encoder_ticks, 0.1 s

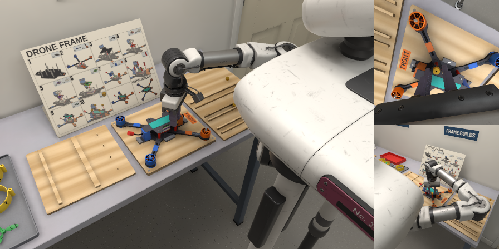R joints 52 93 -79 129 -81 96 -139, 596 81 75, 0 0 -100, -60 80 0, 24. Torso joints 598. Base. Camera -48 486 800, 58 -41 -70, -56 -83 2
2640,3103,1146,3520,1124,3145,469,24,598,0,0,2048

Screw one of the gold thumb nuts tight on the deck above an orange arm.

2637,3093,1146,3521,1117,3154,311,8,599,0,0,2048
